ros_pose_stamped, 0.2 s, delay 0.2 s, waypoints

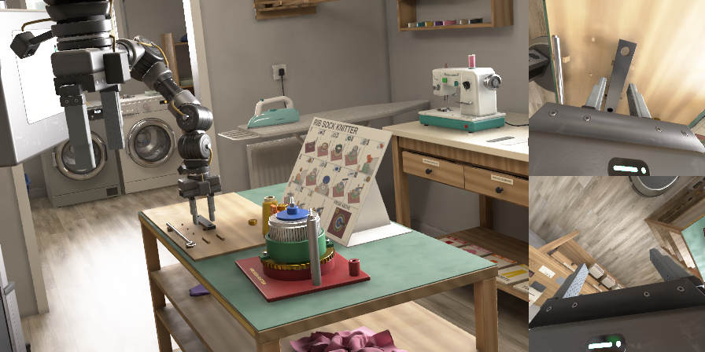R 397 -493 427, 0 0 -100, 0 100 0, 110. L 299 546 32, 0 0 -100, 88 47 0, 38. Base. Camera 676 -1294 557, -10 97 -22, 99 8 -10
right_pose: {position: {x: 0.3969, y: -0.4934, z: 0.4266}, orientation: {x: 0.000, y: -1.000, z: 0.000, w: 0.000}}
right_gripper: {position: 0.1100}
left_pose: {position: {x: 0.2987, y: 0.5462, z: 0.0325}, orientation: {x: 0.514, y: 0.858, z: 0.000, w: 0.000}}
left_gripper: {position: 0.0380}
base: {forward: 0.0000, left: 0.0000, turn_left: 0.000}

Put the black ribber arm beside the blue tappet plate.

right_pose: {position: {x: 0.3961, y: -0.4941, z: 0.4265}, orientation: {x: 0.000, y: -1.000, z: 0.000, w: 0.000}}
left_pose: {position: {x: 0.2981, y: 0.5463, z: 0.0283}, orientation: {x: 0.514, y: 0.858, z: 0.000, w: 0.001}}
base: {forward: 0.0000, left: 0.0000, turn_left: -0.001}
